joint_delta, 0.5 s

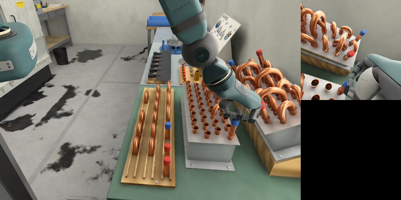R joints 34 53 99 -10 20, 589 -321 141, 16 14 -98, 65 -76 0, 0, tips 18 40 105, 19 52 107, 6 44 73. Torso joints 847. Base. Camera 194 -584 468, 39 75 -53, 89 -46 -1

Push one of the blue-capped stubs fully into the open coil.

R498530481493501501t503519487i504482486m500500494 T499 B500500500
